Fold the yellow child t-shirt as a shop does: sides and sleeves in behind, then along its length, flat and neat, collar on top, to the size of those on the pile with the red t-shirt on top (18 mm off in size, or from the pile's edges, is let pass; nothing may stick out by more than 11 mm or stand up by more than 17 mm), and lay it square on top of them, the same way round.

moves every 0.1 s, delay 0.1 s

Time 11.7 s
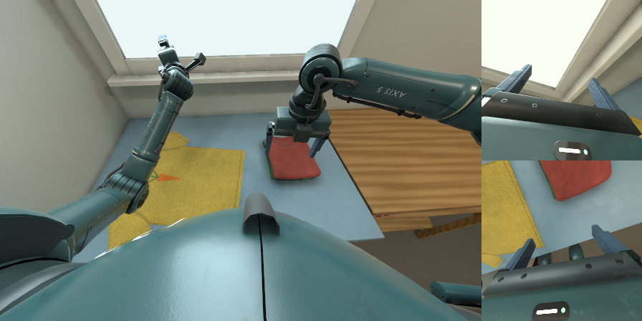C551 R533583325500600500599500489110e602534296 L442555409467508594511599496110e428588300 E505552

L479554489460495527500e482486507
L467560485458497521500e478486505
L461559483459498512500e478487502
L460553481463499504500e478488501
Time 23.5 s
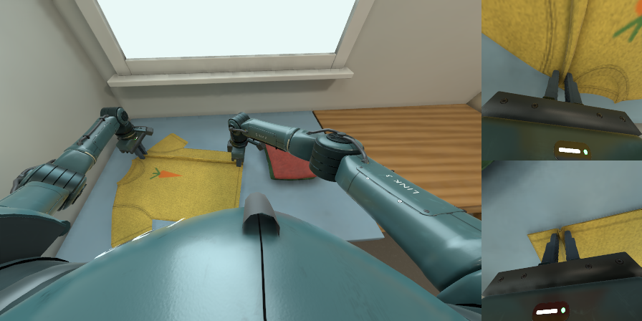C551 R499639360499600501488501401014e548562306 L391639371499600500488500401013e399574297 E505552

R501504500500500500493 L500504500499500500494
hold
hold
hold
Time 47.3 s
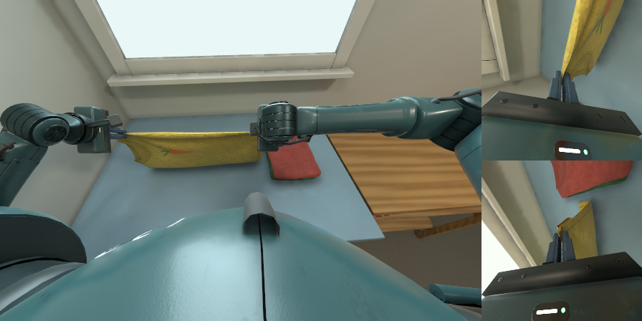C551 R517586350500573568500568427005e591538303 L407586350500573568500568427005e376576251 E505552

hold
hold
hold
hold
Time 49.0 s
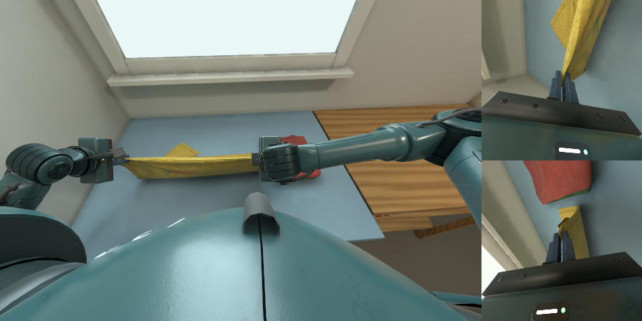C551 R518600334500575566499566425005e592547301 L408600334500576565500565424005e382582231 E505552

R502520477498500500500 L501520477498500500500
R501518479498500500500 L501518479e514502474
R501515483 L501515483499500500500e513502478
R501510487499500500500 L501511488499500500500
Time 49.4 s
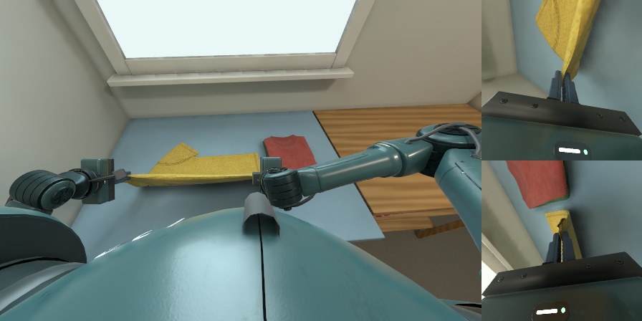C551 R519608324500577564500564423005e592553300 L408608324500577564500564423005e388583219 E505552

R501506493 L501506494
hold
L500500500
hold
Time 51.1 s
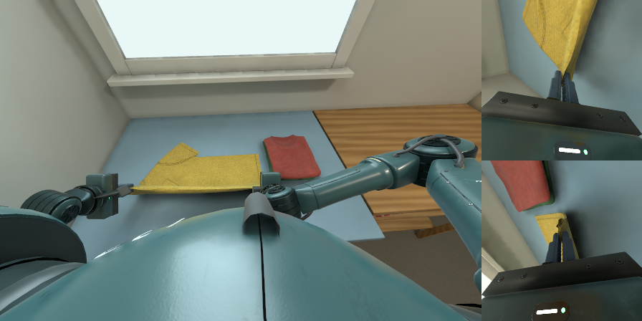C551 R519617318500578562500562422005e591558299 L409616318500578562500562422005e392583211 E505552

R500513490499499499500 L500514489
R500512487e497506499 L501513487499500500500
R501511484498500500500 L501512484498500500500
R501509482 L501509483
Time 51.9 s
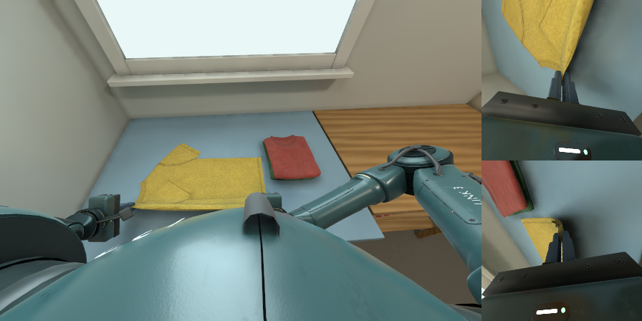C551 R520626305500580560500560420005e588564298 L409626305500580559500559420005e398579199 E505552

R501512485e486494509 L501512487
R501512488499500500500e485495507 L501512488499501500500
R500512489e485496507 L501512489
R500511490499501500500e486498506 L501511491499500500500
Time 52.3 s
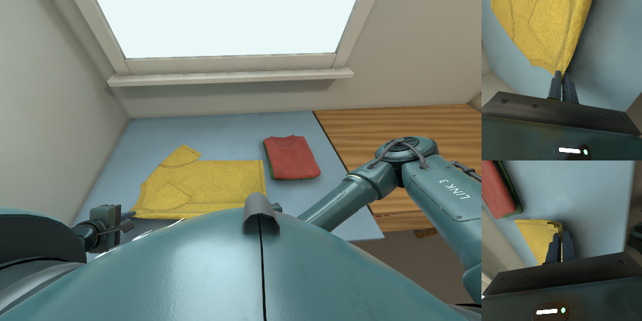C551 R520631300500581558500558419005e582561301 L410631300500581558499558419005e401576194 E505552

R501509492e487498505 L501510492
R501508494499500500500e490497504 L500508494
R500507495e492498503 L500507495
hold
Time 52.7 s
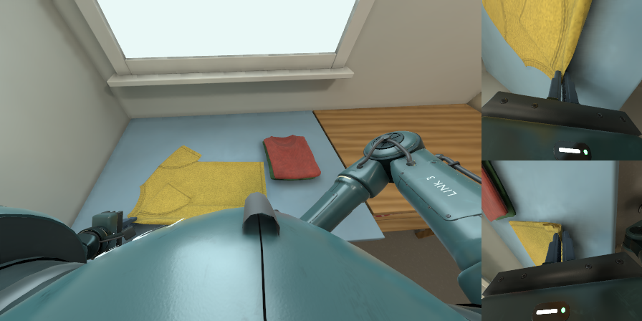C551 R520634296500582558500558418005e577560304 L410635297500582558499558418005e403575192 E505552

hold
L500500500
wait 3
R500501500500500500519 L500500501500500500519
R500501501 L500501501
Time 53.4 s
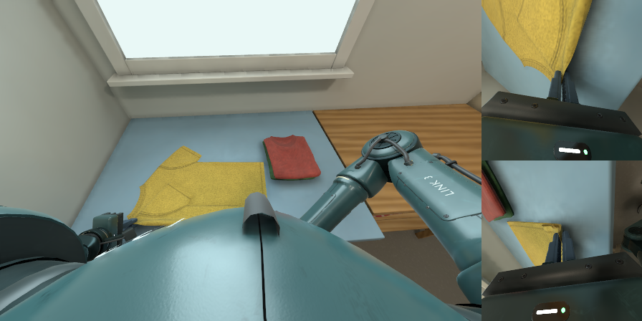C551 R520635296500582557500557418005e576560304 L410635296500582558500558418005e404575192 E505552

L500501501
R500500500500500500507 L500500500499500500510
R500499496499500500500 L500499496498500499500
R500498492497500500500 L500498493497500499500
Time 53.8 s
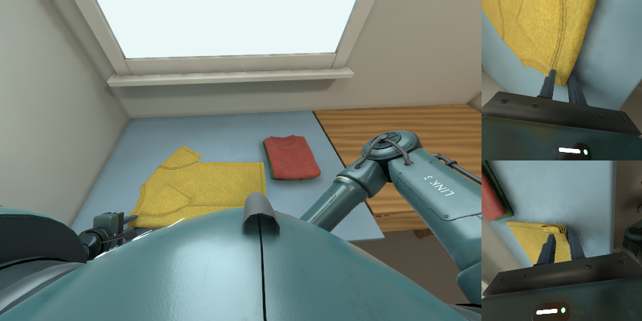C551 R520635296500582557500557418025e576560304 L410636296500582557500557418025e403575192 E505552

R500497489496500500500 L500497490496500500500e500494496
R500497489495500499500 L500496489495500500503e500495496
R500495490493500499500 L500495489493500500500e502499498
R500493491491500500504 L500494490491500500500e503506502
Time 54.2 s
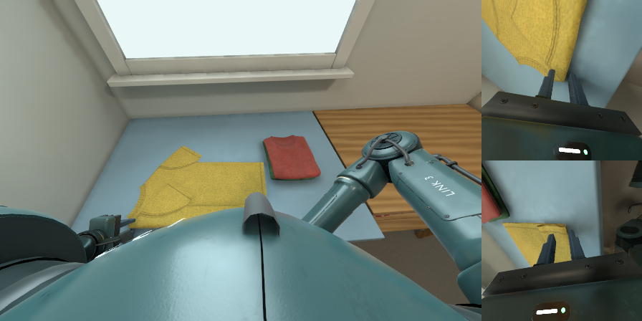C551 R520634292500585553500553415025e576561304 L410634293500585553500553415028e403573191 E505552

R501490491489500500500 L500491491489500500500e504511505
R501489492489500500500 L501489492489500500503e500512509
R500487494489500500500 L500487494489500500500e492509513
R500487496489500500503 L500486496489500500500e484506517
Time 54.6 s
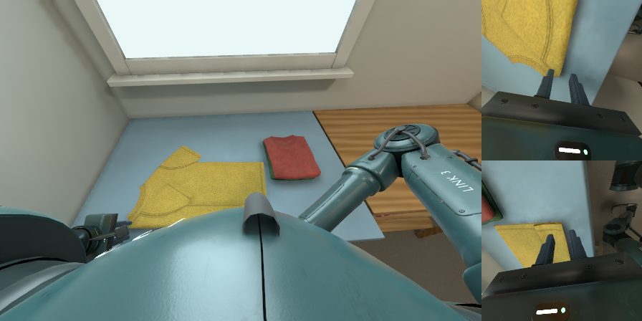C551 R520630288500592539500539408029e580556304 L410630289500592538500538408031e404576192 E505552

R500486499490500500500 L501486499490500500500e480504521
R501486502491500500500 L501487502491500500500e479505523
R500486503492500500500 L501487504492500500500e480505525
R500487505492500499500 L501487505492500500503e481505526
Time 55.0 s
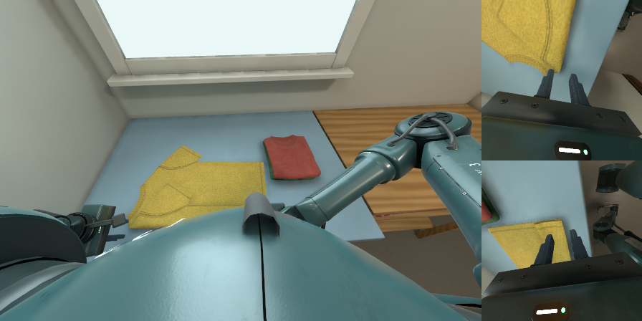C551 R520624288500597525499525403032e584549304 L410624289500597525500525403031e397578200 E505552

R500488506493500499500 L501488506493500500500
R500489507494500500500 L501489506494500500500
R500491506496500500500 L502490505495500500500
R500493505497500500500 L501492504496500500500
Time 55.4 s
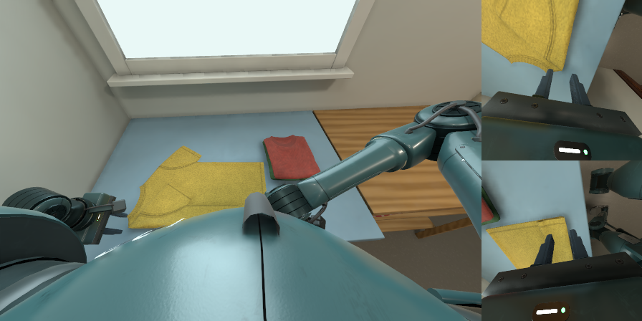C551 R520619290500599516499516401032e588544304 L411619291500599516500516401034e390580211 E505552

R500496502 L500496503
R500498501499500500500
hold
R500500500
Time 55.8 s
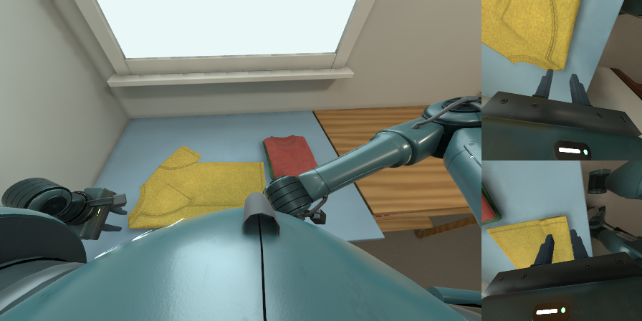C551 R520617291500599514499514401032e589542304 L411618292500599513500513401034e387580216 E505552

hold
hold
R500501499
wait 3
R500500505 L502500506
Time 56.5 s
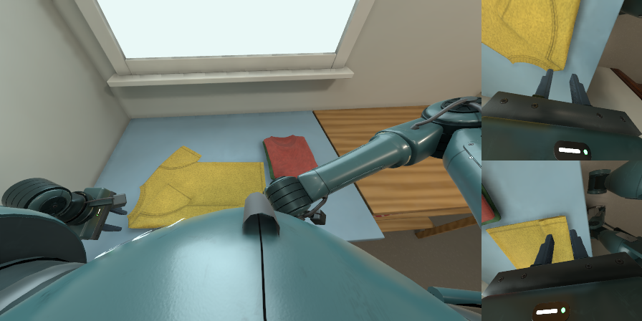C551 R520618291500599514499514401032e588542304 L411618292500599513500513401034e387580216 E505552

R500500510 L503500512
R500500514499500500500 L504499518
R499500516e502493500 L506499521e486498530
R499500519499500500500 L507499525e481492535
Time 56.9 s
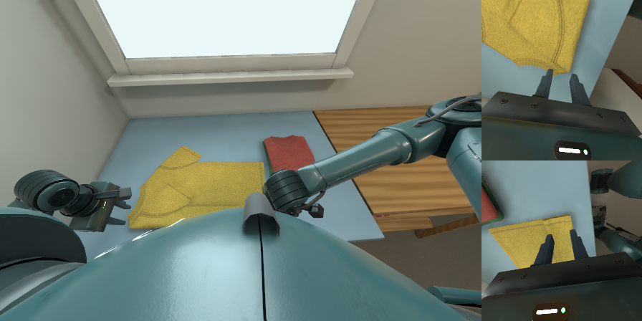C551 R520618294500599513500513401032e589541303 L412618296500599513500513401034e385581221 E505552

R499501520 L507500527499500500500e484493538
R499501523499500500500 L507499530
R499501525 L508499533
R499501527499500500500 L509499536
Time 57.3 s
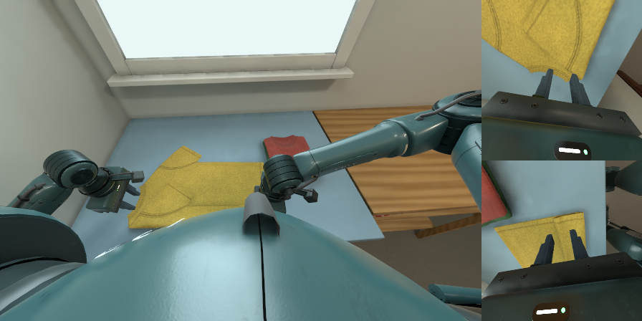C551 R520618304500599512500512401032e590539303 L416618309500599512500512401034e379579237 E505552

R500501528498500500500 L509500537500500500500e500500543
R499502528 L509500539e502498544
R499502529499500501500 L509499541499500500500
R499502530498500501500 L509499541
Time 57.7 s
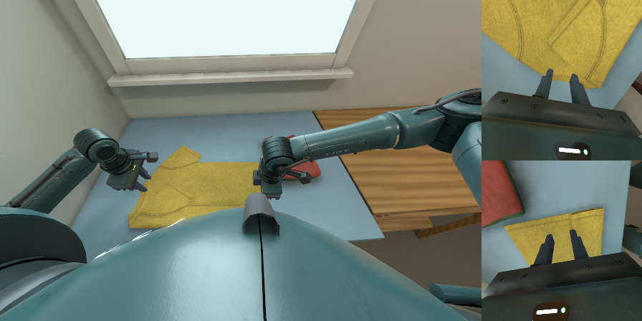C551 R520619316500600510500510400032e589538304 L420618325500599512499512401034e379579255 E505552

R499502531 L509499541
R499503530498500500500 L508500541500500500500
R500504529 L508501541499500500500
R500506529498500500500 L508504541498500500500
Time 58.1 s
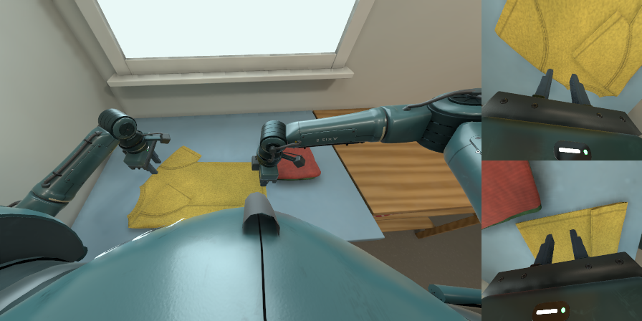C551 R520620327500600507499507400032e587539305 L423618340500599510499510401034e387582271 E505552

R500508528 L508508539498500500500
R500510527498500500500 L507511538498500500500
R500511525 L506513536498500500500
R500513524499500500500 L506515534498500500500
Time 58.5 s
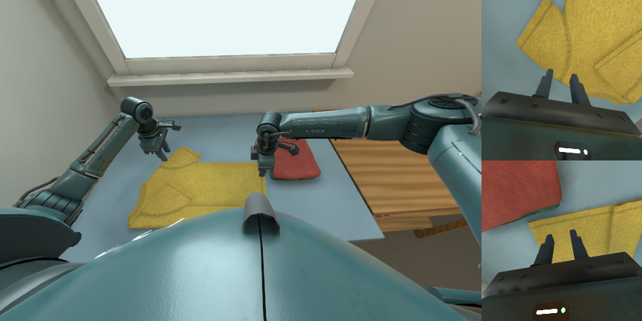C551 R520623340500600504499504400032e583542306 L427621358500600506499506400034e397583286 E505552

R499513523499500500500 L506516532498500500500
R500512521499500500500 L505515529498500500500
R500512518499500500500 L504514526
R500511516499500500500 L504514523499500500500
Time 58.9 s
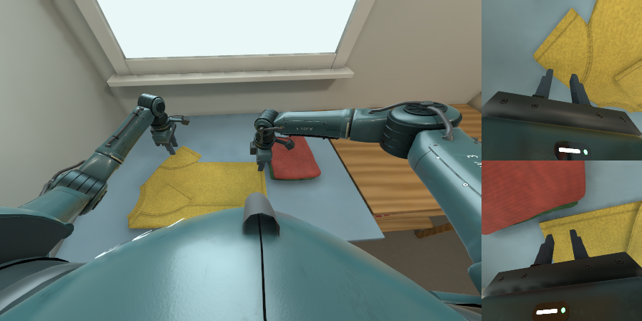C551 R520629349500600502499502400032e577546307 L430627371500600502499502400034e407581297 E505552

R500510514499500500500 L503513520499500500500
R500508512 L503510518
R500507510499501500500 L502508514500500500500
R500504506 L501504508
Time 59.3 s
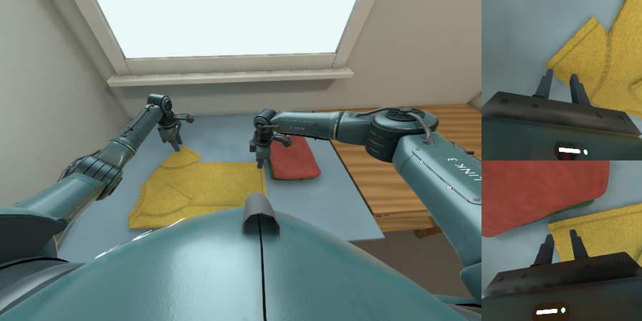C551 R520632354500600500500500400032e572550308 L431632378500600500498500400034e415577304 E505552

R500501502500500500500
hold
hold
hold
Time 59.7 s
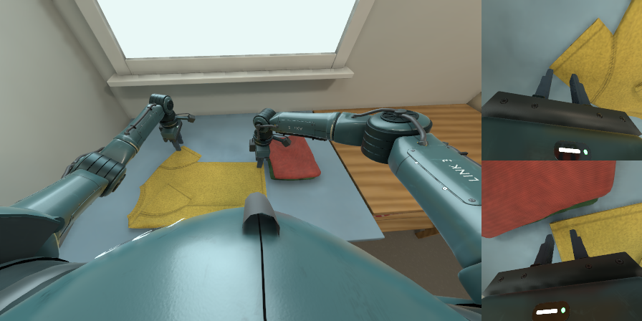C551 R520633356500600500499500400032e571551308 L432633380500600501498501400034e417576306 E505552

hold
R500500501
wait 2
R500499500
hold
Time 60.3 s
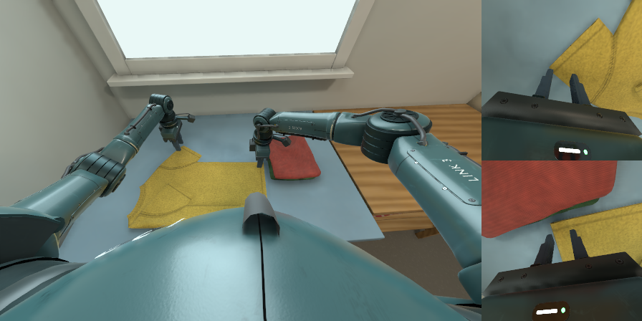C551 R520633356500600500499500400032e571551308 L432633380500600501499501400034e417576306 E505552

hold
R500502500 L500502500
R501504499 L500504500499499500500
R501506498 L501506500
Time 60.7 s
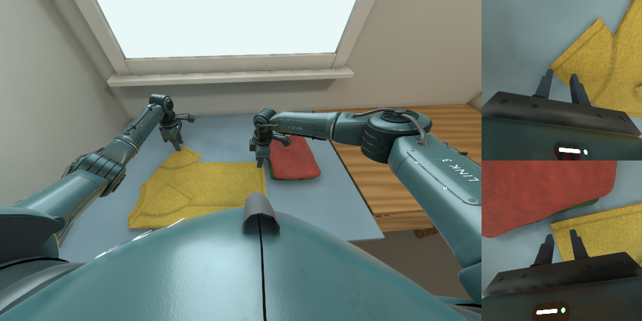C551 R520633356500600500499500400032e571551308 L432634380500600501499501400034e417576306 E505552

R502506498 L501506500
R502507498 L501507499
R502507498 L500508499
R501506498 L500507500
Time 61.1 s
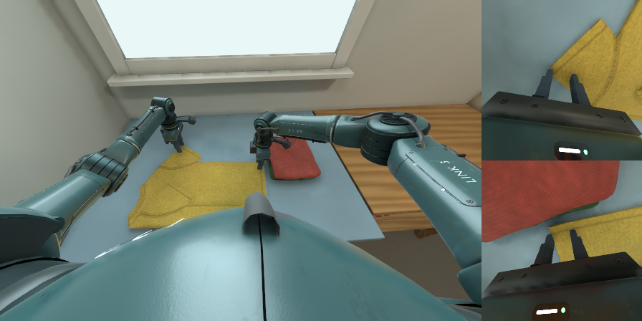C551 R521636355500600500499500400032e571552308 L432636380500600500499500400034e418577306 E505552

R501504499 L500505500
R500502499
R500501500
hold
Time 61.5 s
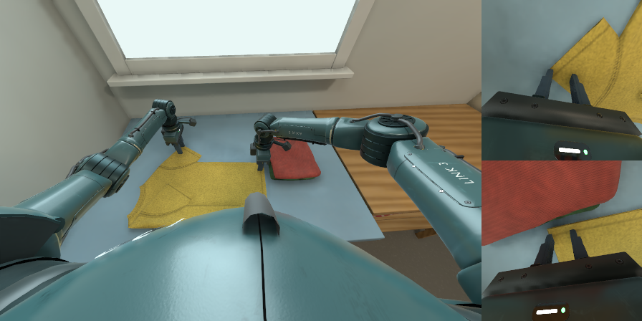C551 R521638355500600500499500400032e571553308 L432638380500600500499500400034e418577306 E505552

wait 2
R500501500 L500501500
R500503500 L500503500
R500504500 L500504500
R500503500 L500504500500500500497
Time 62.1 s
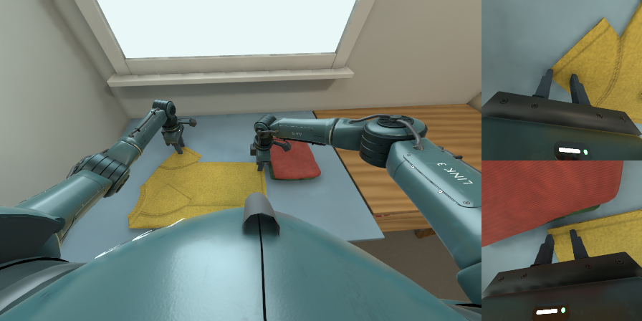C551 R521638355500600500499500400032e571553308 L432639380500600500499500400034e419577306 E505552

R500503500 L500504500500500500496
R500504500 L500504500500500500508
hold
hold
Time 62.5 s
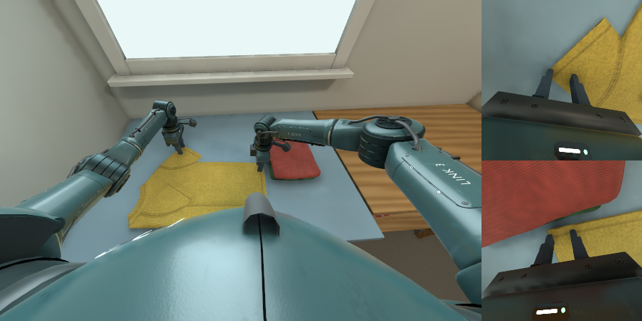C551 R521639355500600500499500400032e570554308 L432639380500600500499500400034e419577306 E505552

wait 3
R500504500500500501494 L500505499499500500504
R500504499 L500504499
R500503498500500500490 L500504498500500500505
R500504497500500499490 L500504497
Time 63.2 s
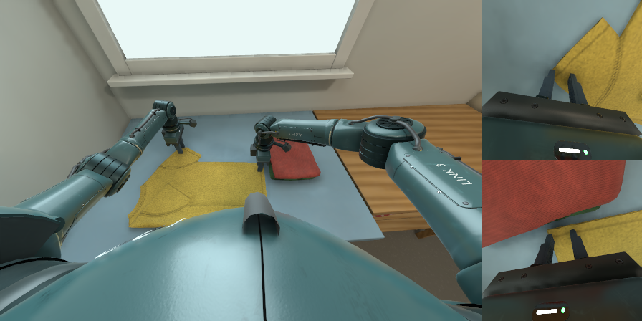C551 R521639355499600500499500400032e571554308 L432639380500600500499500400023e419577306 E505552

R500504496500500500490 L500504496499500500506
R500503497500500500495
R500503497500500500490 L500505497499500500496
R501504497500500500496 L499505496
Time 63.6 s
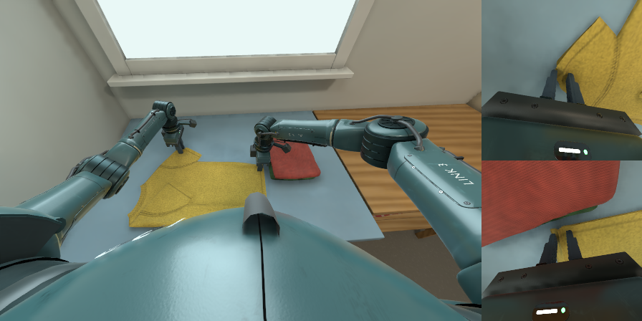C551 R521639354500600500499500400019e571554308 L432639379500600500499500400019e418578306 E505552

R501503498500500500494 L499504496500500500492
R501503497499500500493 L499505495499500500493
R501504496499500500493 L500505496499500500495
R501504497 L500504495
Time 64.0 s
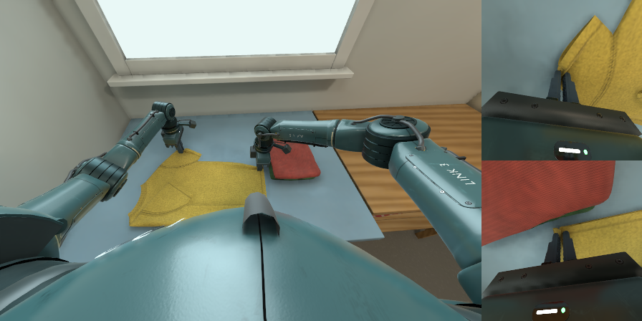C551 R521639353500600500499500400007e572553308 L432639378500600500499500400006e417579304 E505552

R501503496 L500505495
hold
R501504498
L499504498
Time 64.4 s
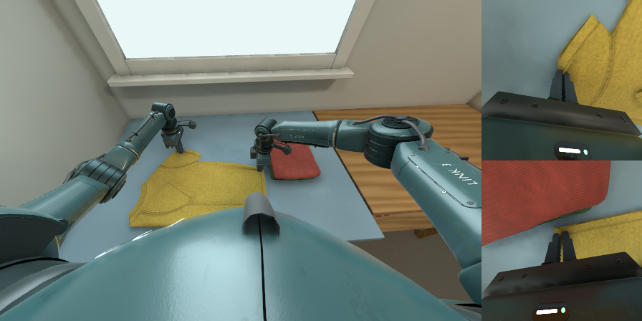C551 R521639352499600500499500400007e573553307 L432639377500600500499500400003e416579304 E505552

hold
L499505498
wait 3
R501503499500501499500 L499502498
R501501499500502499500 L499499498499501501500
R501500499 L500494498
R501498499500501499495 L500490497
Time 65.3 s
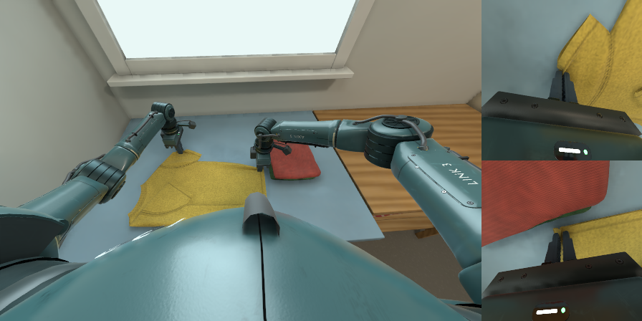C551 R521639351500600500498500400006e573553307 L432639376500600499499499400003e416579303 E505552

R500496498501500499500 L500486496501500500500
R500494498502500500500 L500484495503500500500
R500493497505500500500 L500482493505501500500
R501493497507500500500 L500481490506500500500
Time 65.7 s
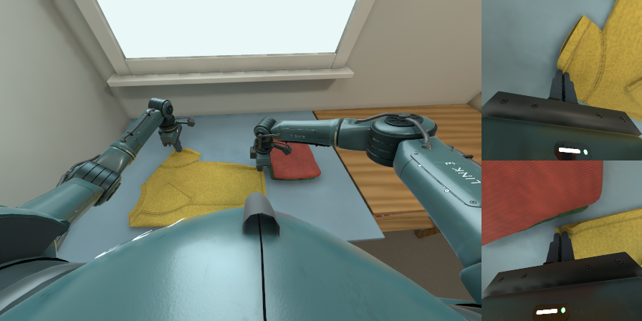C551 R521638351501600501498501400003e574552307 L432634375500600501498501400003e413580301 E505552

R500492496508500500500 L500479487507500500500
R500491495508500500500 L500478485508500500500
R500491493508500500500 L500478481509500500500
R501491492509500500500 L500478479509500499500
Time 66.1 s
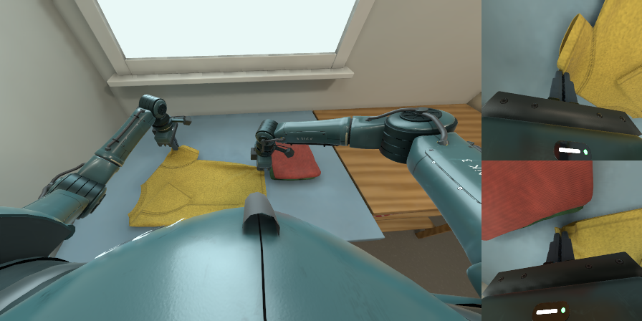C551 R521634349501599512497512401003e579548307 L432625370500599512498512401003e405582294 E505552

R501492492509500500500 L500480476508501499500
R500493491509500500500 L501481475508501500500
R500493491508500499500 L500483474508500500500
R500494490508500499500 L500485474508500500500
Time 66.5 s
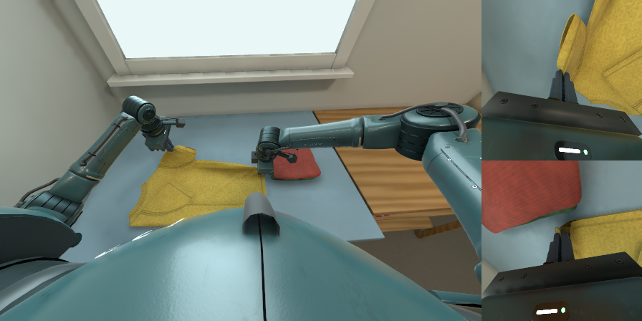C551 R521630346501597525498525403003e583545306 L432616360500597525498525403003e395583284 E505552

R500495490508500500500 L500488474508500500500
R500496490508500500500 L500491474508500500500
R500497491507500500500 L500494476507500500500
R500498492507500500500 L500496478506500500500
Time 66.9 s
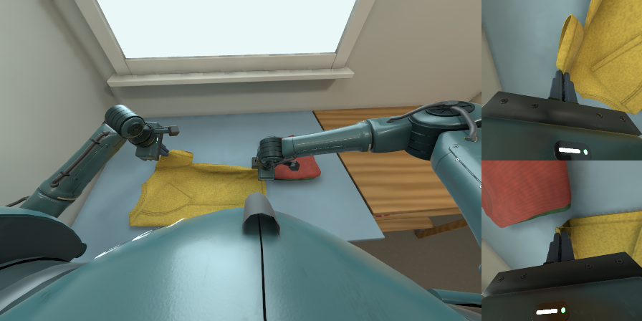C551 R521628342501594535498535406003e586544305 L431611351500594535498535406003e387582273 E505552

R501500493506500500500e501500500 L501498480505500500500e490498477
R500500494505500500500 L501499482505500500500e492498479
R500500495504500500500 L500500485504500500500e493498482
R500500496503500500500 L499500489503500500500
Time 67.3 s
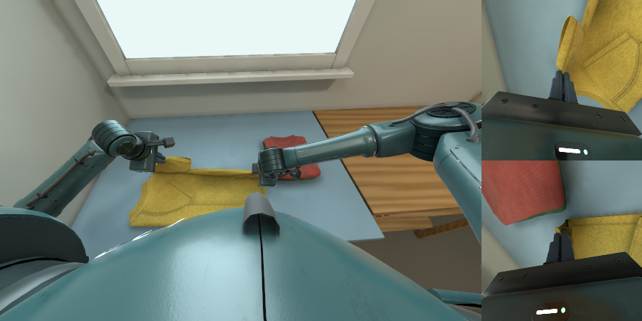C551 R521628338501590544498544410003e586545304 L431609341501590544498544410003e383581263 E505552

R500500497502500500500 L500500494
hold
hold
hold
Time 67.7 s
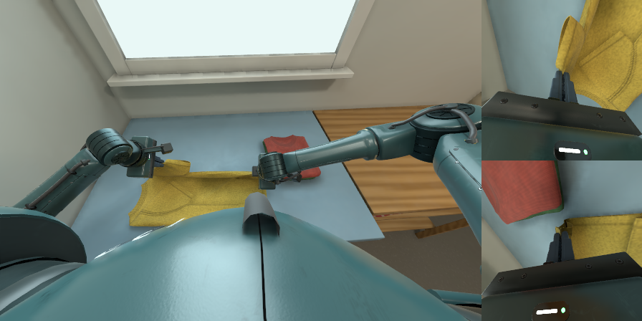C551 R521627337501588547498547412003e587545304 L431609338501589546498546411003e381580260 E505552

hold
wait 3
R500498500501500500500 L500499497501501500500
R500497499 L500498494502501499500
R500498497501500500500 L500499491
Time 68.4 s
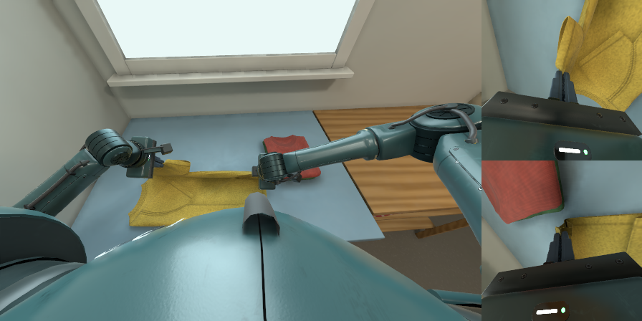C551 R521627337501588547498547412003e587545304 L431609337501589546498546411003e381580259 E505552

R500500495502500500500 L500502488502500500500
R500501494 L500503485
R500502494502500500500 L500504483502500500500
R500502493502500500500 L500506482502500500500
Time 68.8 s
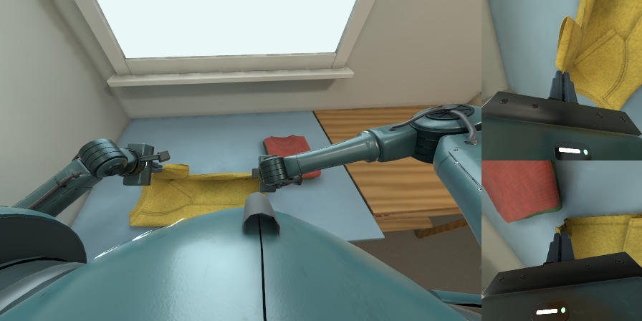C551 R521627335501587549498549413003e587546304 L431609331501587549498549413003e378578254 E505552

R500503493503500500500 L501508482502500500500
R500503493 L500510481503500500500
R500504493502500500500 L500512480503500500500
R500504493503500500500 L500513481503500500500e501498472
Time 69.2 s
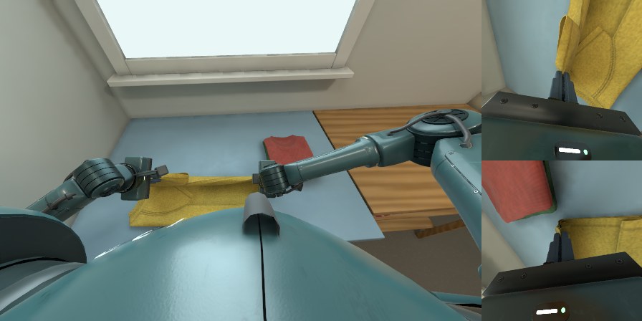C551 R521628332501586552498552414003e587547304 L431613324501585552498552415003e376576245 E505552

R500505493503500500500 L500515482502500500500
R500506494503500500500 L500516483502500500500
R500507494503500500500 L500517484503500500500
R500506495503500500500 L500517487503500500500
